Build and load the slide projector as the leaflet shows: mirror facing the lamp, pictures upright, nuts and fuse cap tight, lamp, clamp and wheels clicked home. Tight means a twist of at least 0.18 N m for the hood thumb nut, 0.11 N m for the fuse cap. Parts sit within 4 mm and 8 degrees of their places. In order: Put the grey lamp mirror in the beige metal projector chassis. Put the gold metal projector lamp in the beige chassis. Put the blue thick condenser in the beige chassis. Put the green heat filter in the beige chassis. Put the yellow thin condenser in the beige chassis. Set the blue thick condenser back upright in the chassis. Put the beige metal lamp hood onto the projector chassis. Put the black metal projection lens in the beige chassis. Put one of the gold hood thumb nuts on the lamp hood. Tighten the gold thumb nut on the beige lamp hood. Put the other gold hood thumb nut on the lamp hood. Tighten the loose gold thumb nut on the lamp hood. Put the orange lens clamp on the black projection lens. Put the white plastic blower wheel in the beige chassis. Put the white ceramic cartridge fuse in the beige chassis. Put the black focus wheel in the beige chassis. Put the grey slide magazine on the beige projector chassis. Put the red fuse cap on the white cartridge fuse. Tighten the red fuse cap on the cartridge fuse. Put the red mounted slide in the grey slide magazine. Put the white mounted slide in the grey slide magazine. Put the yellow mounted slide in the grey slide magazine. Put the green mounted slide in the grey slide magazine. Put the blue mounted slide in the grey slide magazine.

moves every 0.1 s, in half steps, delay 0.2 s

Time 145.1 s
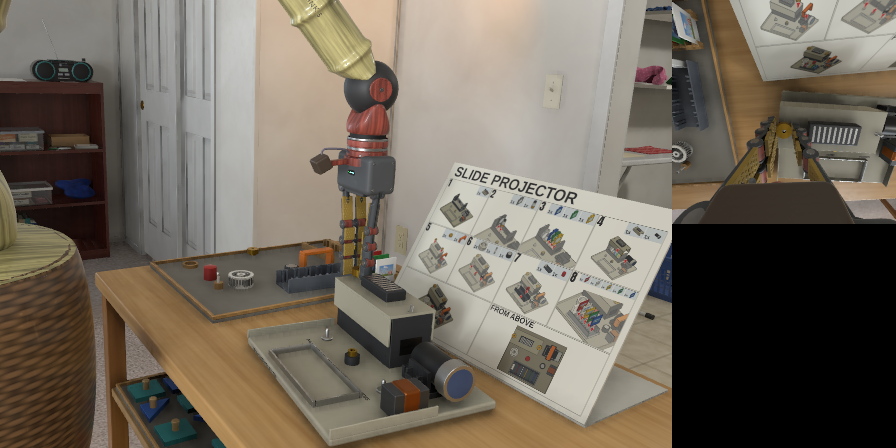C514 R513578501499600500533500406022e440437476

R496496501500600500500
R496496501500576500500
R496496501500554500500
R496496501500546500500
R496496501500542500500
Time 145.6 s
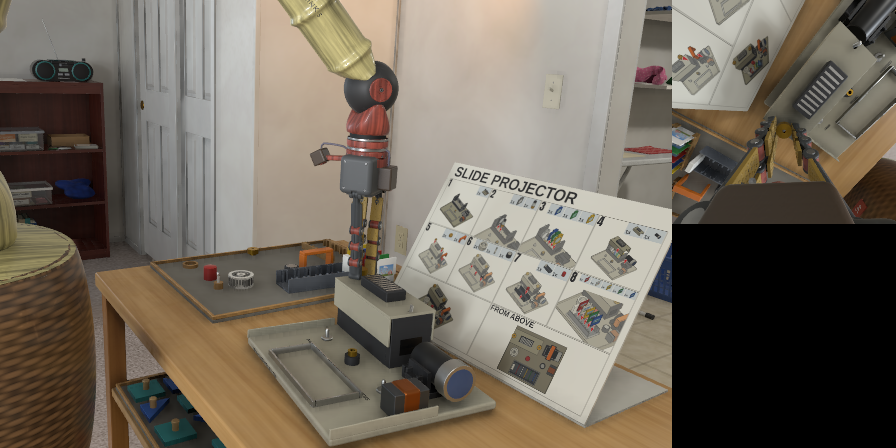C514 R513578501499600500451500413022e440437476

R496496501500530500500
R498496500500520500500
R498496500500516500500
R496496501500496500500
hold
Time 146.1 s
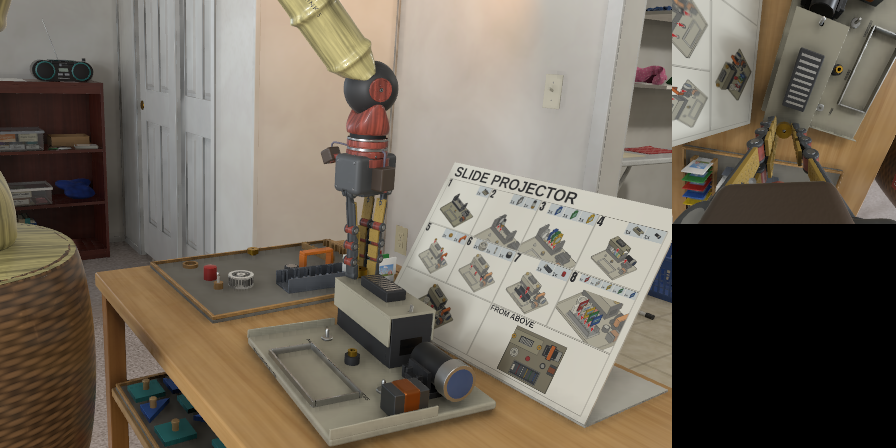C514 R513578501500600500429500430022e440437476

hold
hold
hold
R498496500500516500500
R498496500500534500500
R498496500502544500500
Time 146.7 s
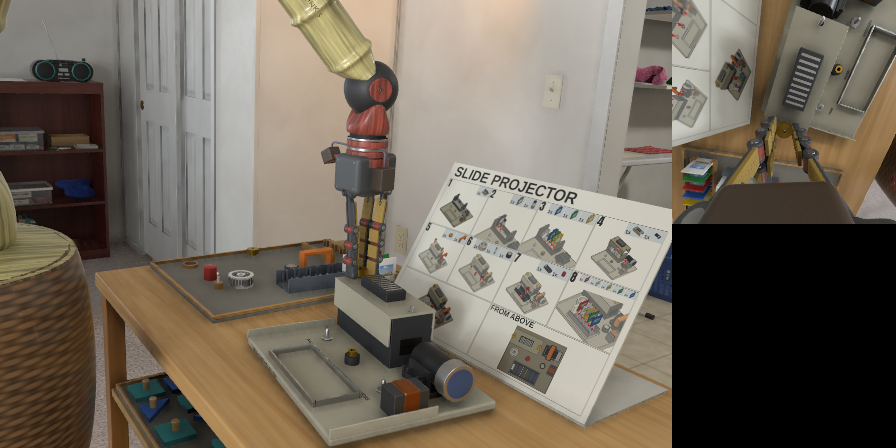C514 R513578501499600500429500430022e440437476

R498496500502544500500
R498496500500528500500
hold
hold
hold
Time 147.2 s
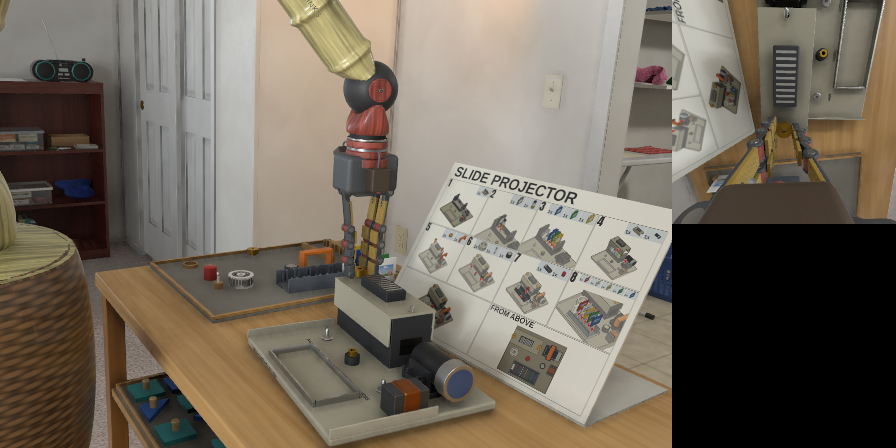C514 R513578501500600501411500454022e440437476

R498496499500502500510
R498496499500502500508
hold
hold
hold
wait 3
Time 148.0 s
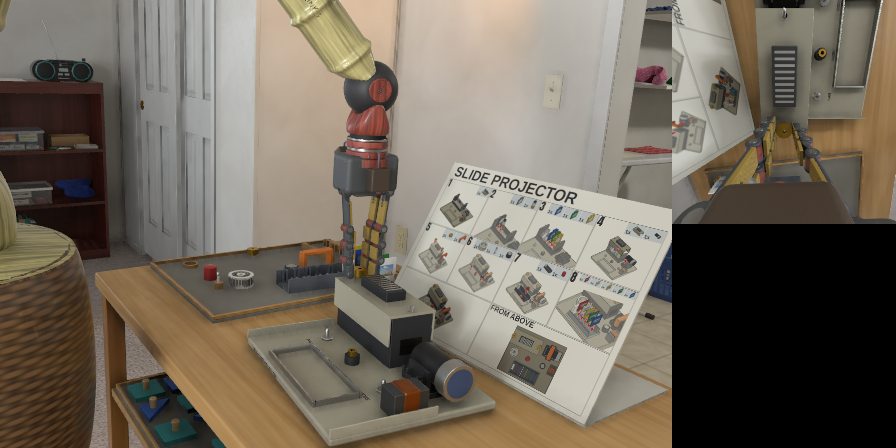C514 R513578501500600501411500454031e440437476

R498492500
R498470500
R493450506500498498503
R474460539500484498500
R453484577500466500500
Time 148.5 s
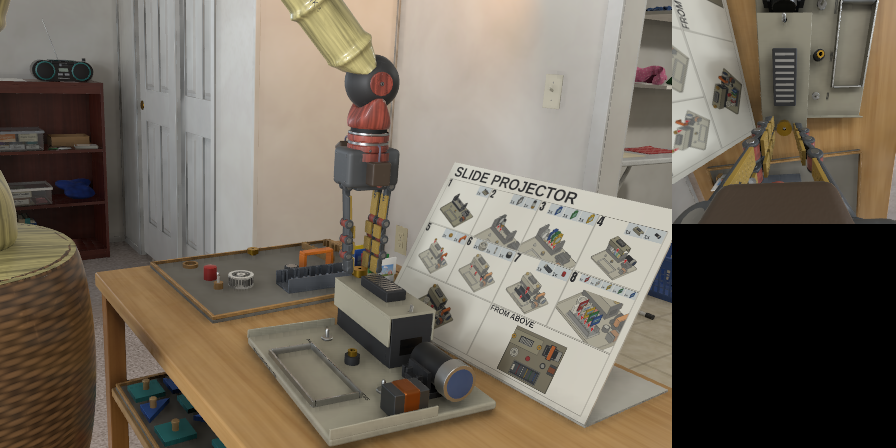C514 R513573501500600501411500454030e437435475

R440508601499452502500
R437520607499442502500
R435526608500432502500
R435524608502426501500
R435524606502424501500
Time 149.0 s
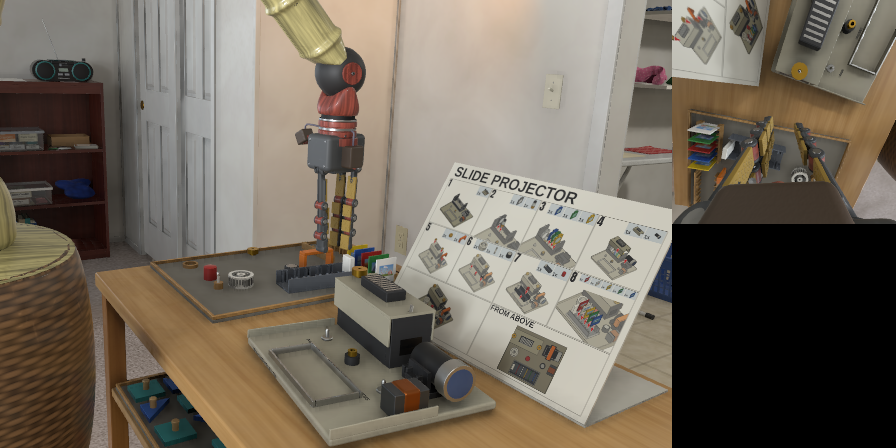C514 R500574524499600499436499423033e432434485

R437524606502422500500
R437524606502420501500
R439524605502420501500
R439524605502422501500
R437524606504422501500
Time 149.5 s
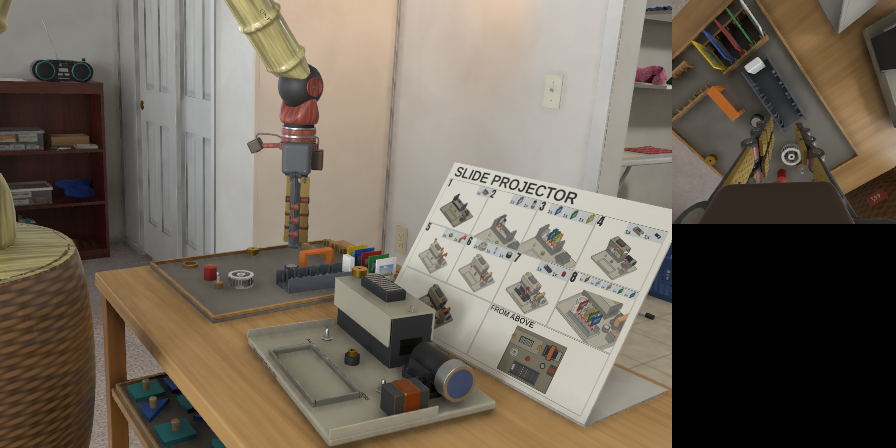C514 R481582557499600498511498401033e426441504

R437524606504426501500
R439526605502430501500
R442524602502438501500
R447524595502448501500
R457526572502464501500
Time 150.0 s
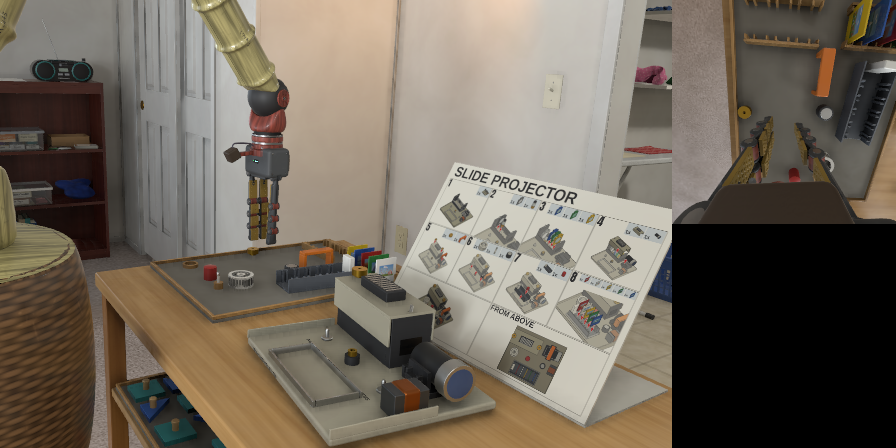C514 R466589583499600498567499426033e422448518

R471528544504478501500
R488518519504490501500
hold
R500496498502500500500
hold
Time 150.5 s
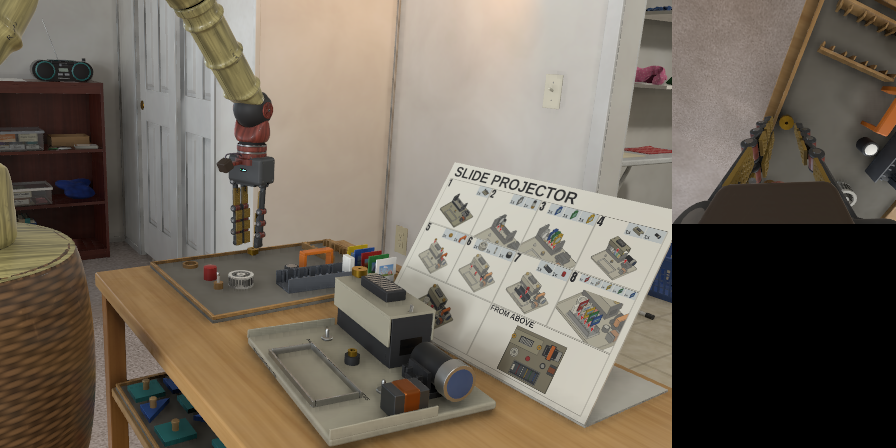C514 R458595598499600499583500444033e418456529

hold
hold
hold
R503496493
R503494493
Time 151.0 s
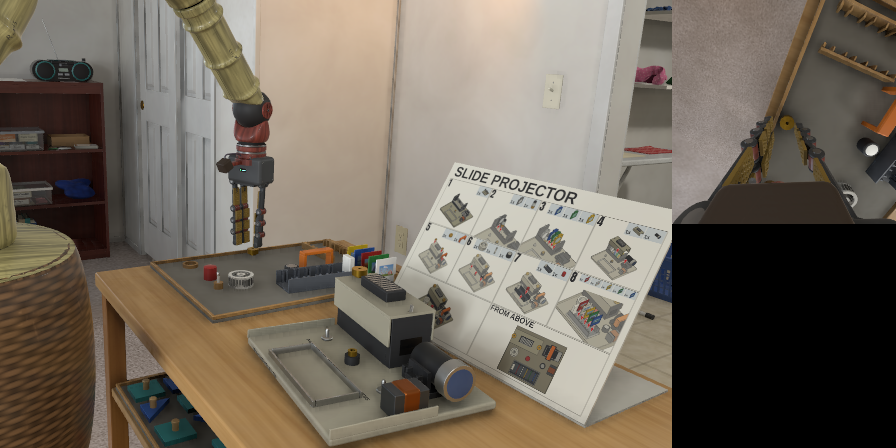C514 R457595598499600500583500444033e418456529

hold
hold
hold
R504512499
R509524502500502500466
R506520501
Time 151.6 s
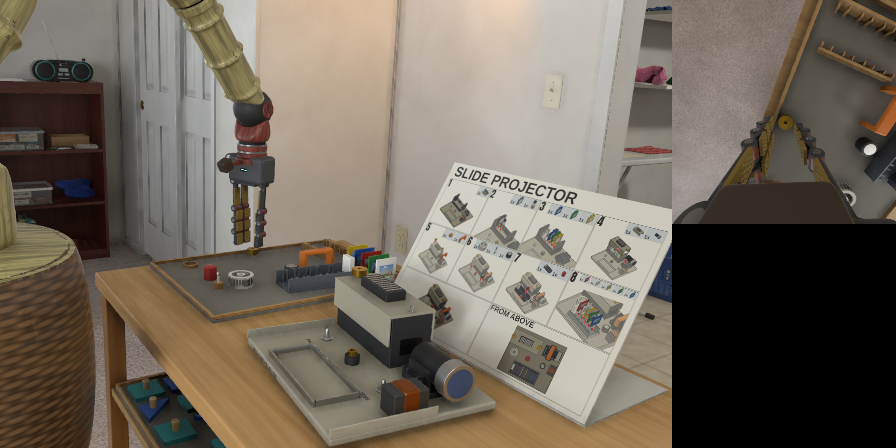C514 R458595597499600500583500444033e418456529

R502504500500500500500
hold
hold
hold
R501496498
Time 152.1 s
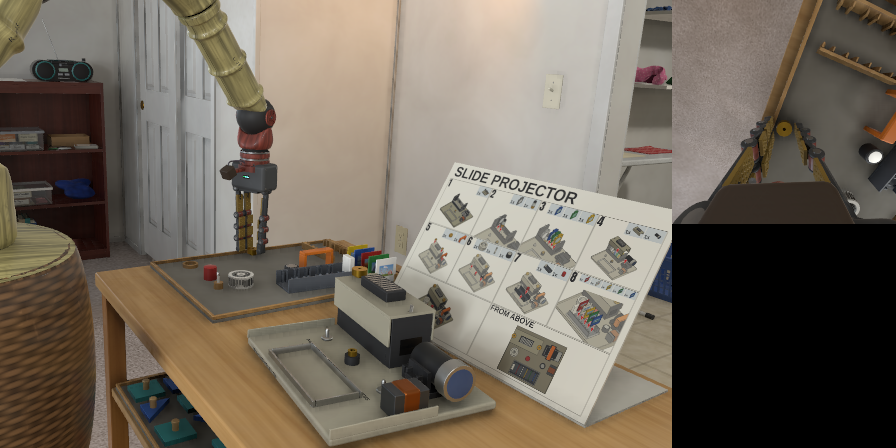C514 R459599598499600499583500444030e420459531

hold
hold
hold
R499490496
R502462491500496500500
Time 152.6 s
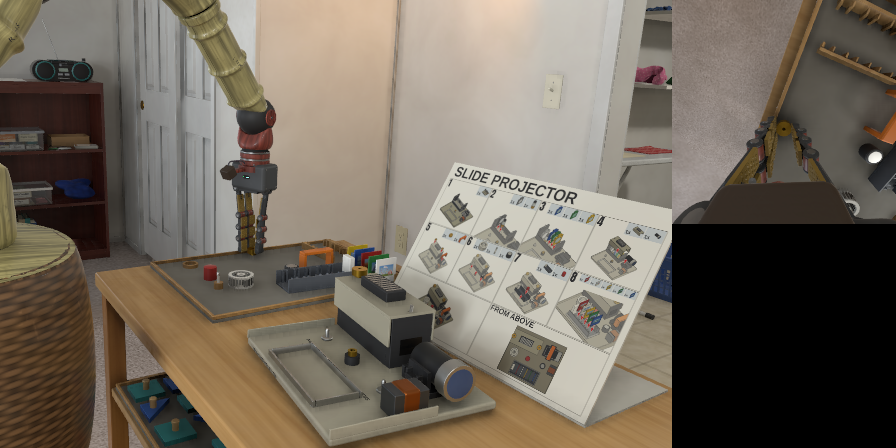C514 R459599598499600499583500444023e420459531

R508432482500490500500
R524416453500480500500
R539422423500470500500
R551438404500466502500
R557458392499462502500
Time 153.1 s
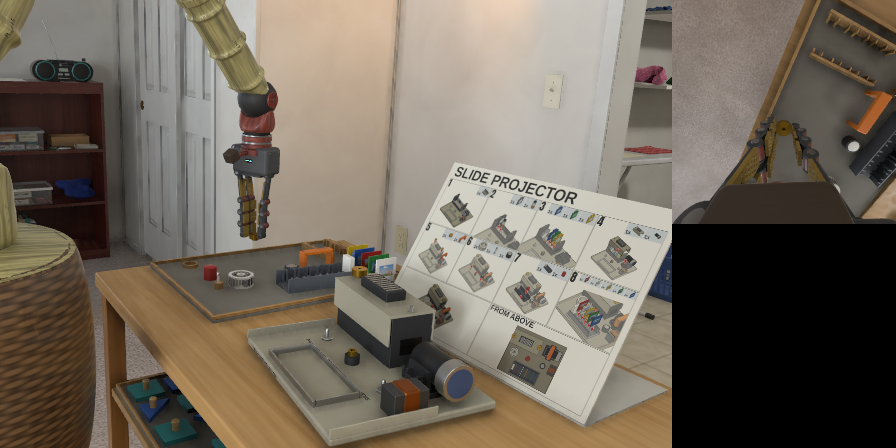C514 R463585591500600500588500453022e419447520

R559474387498458500500
R559480387498456499500
R559482387498454499500
R561482385498452499500
R560482383498450499500
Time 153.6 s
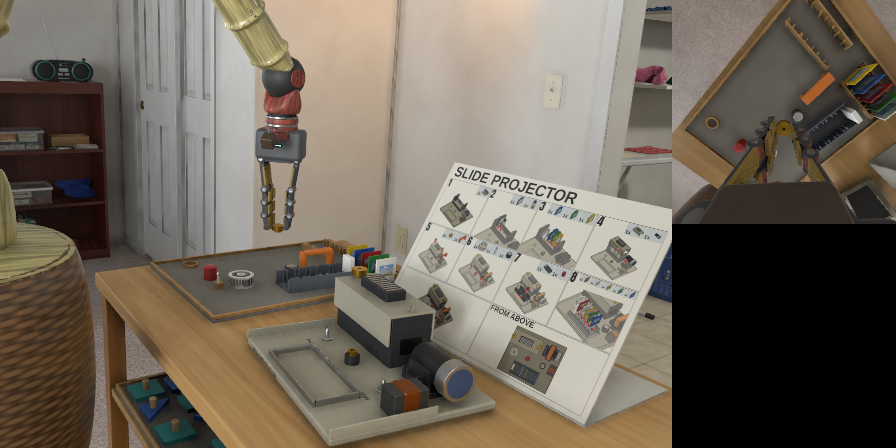C514 R477577566499600500599501486022e423439506

R560482383498448499500
R561482385498448499500
R559482387498448499500
R559482385498448500500
R559482385498450500500
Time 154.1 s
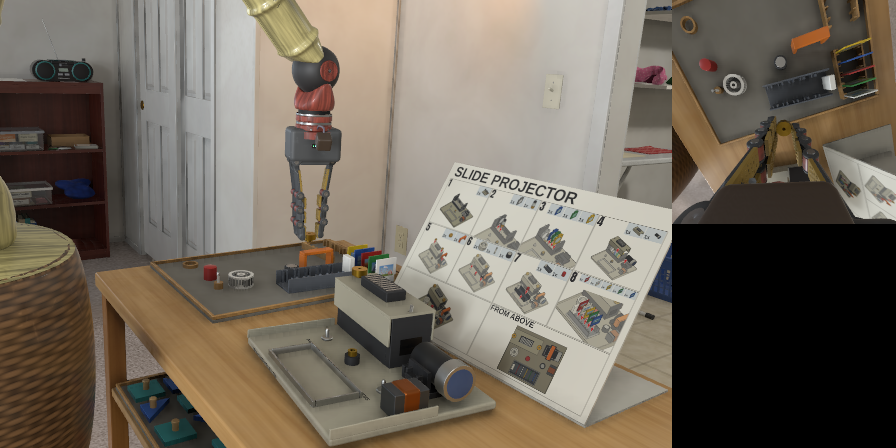C514 R495572532500600500593500537022e429433487

R561482385498450499500
R559482387498450499500
R559482387498454499500
R559482387500456498500
R558484388500458498500
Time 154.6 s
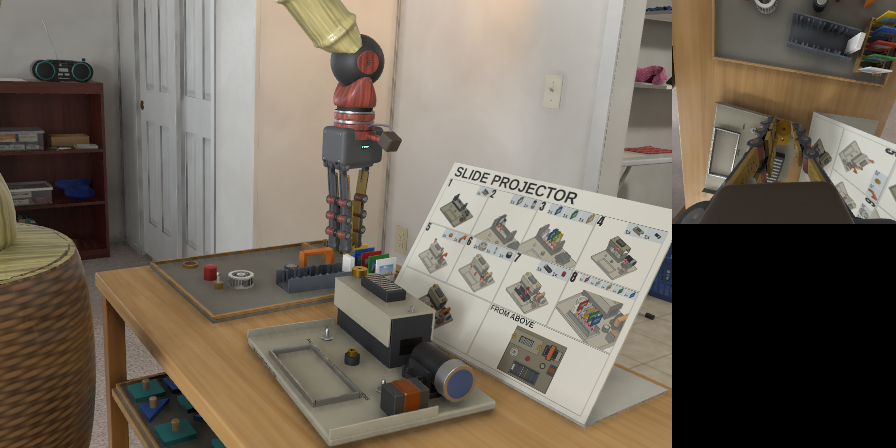C514 R511568502500600500566500575022e435432473

R558486388498460499500
R555500392498464499500
R549514404498470499500
R534532434498478499500
R516540465498486499500
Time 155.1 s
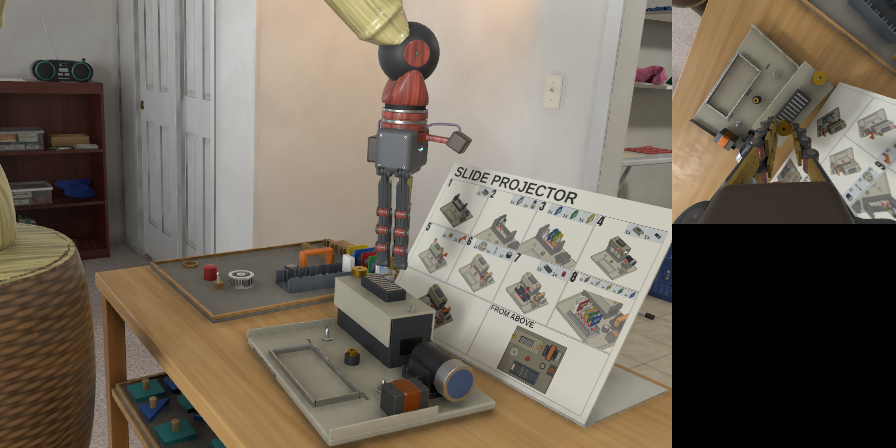C514 R527566472500600500535500594022e443436461

R503528487
hold
hold
R498496499
hold
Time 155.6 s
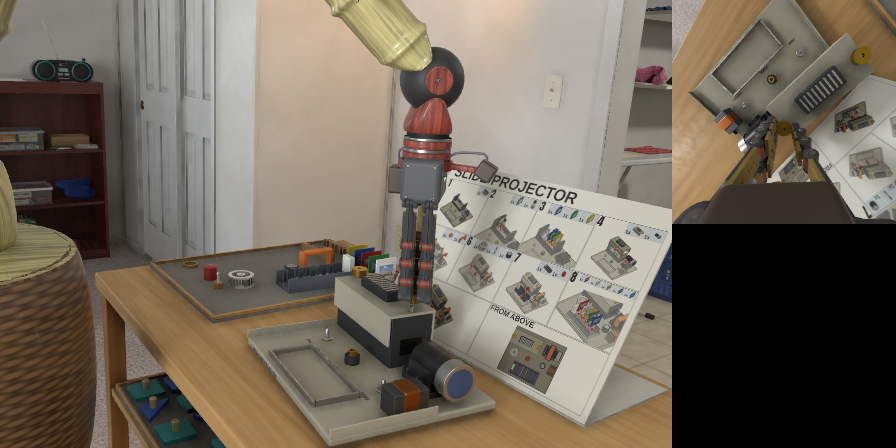C514 R530573465501600499526500596022e447439459

R498498500
hold
hold
hold
hold
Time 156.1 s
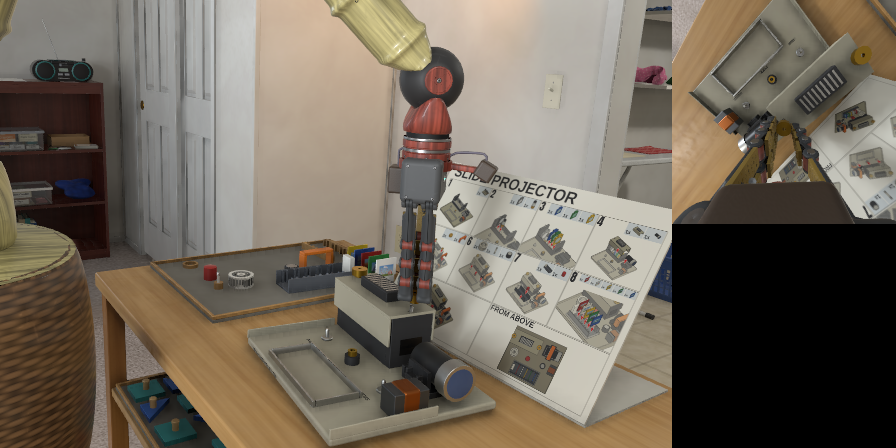C514 R530573465501600499527500596022e447439459

hold
R494498499
R490498500
R490502500
R494504501
R498508500
R498508500
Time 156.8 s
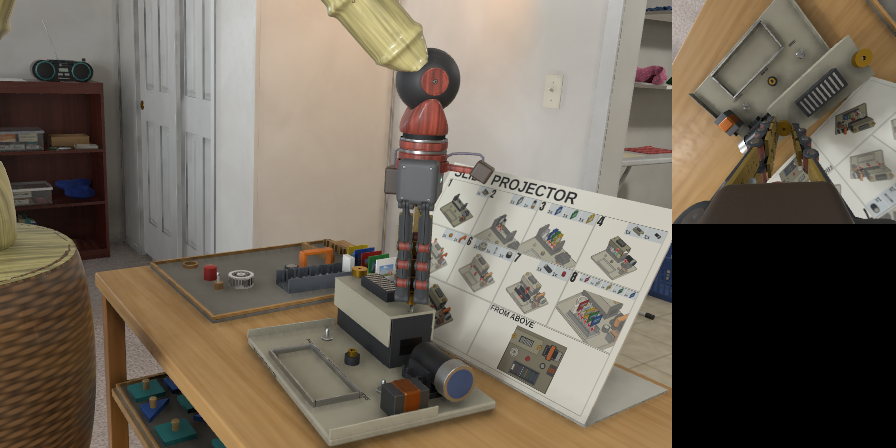C514 R529574465501600499527500596022e447439459

R498496500
hold
hold
hold
hold
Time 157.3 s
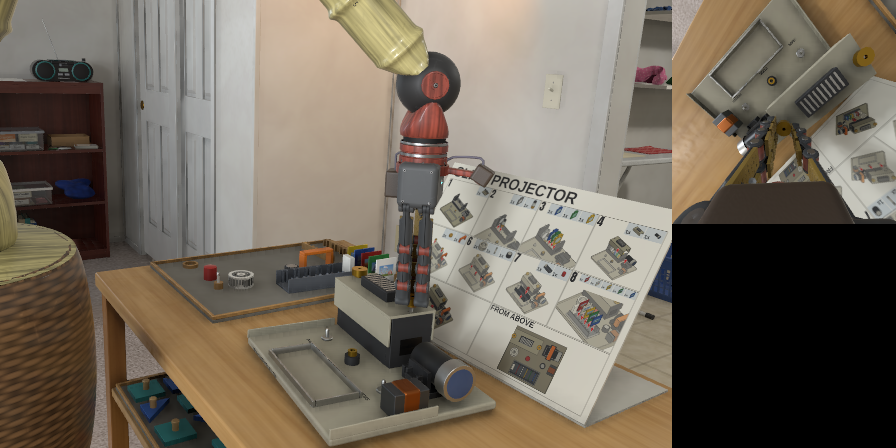C514 R529574465501600499527500596022e447439459

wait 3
R496498501
R496498499502498500500
hold
hold
R498496499
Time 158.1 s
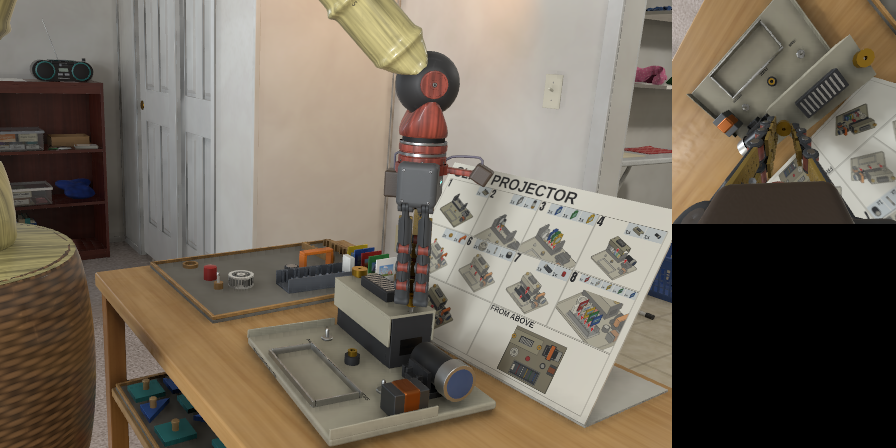C514 R529574465501600500526500597022e447439459

hold
R500496498
hold
R498496500
R499498502
hold
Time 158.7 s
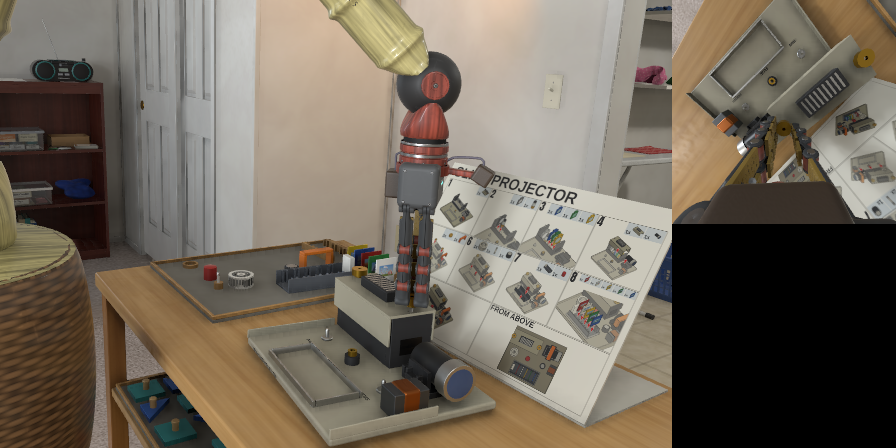C514 R530574465501600500526499597022e447440459

R496496501
R496496501500500498500
R496496499
R496498499
R498504499
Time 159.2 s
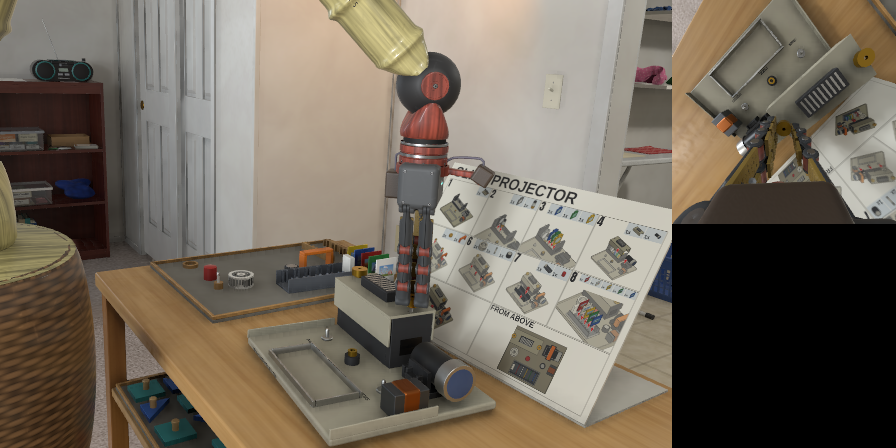C514 R530575465501600500526500597022e447440459

R498508500
R498508500
R496510499
R496514499
R498496500
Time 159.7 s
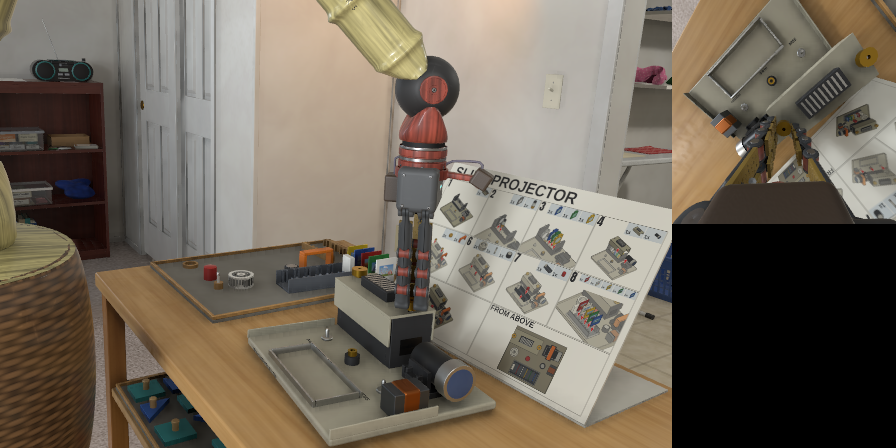C514 R530576465501600500526499597022e447440459

hold
hold
hold
hold
hold
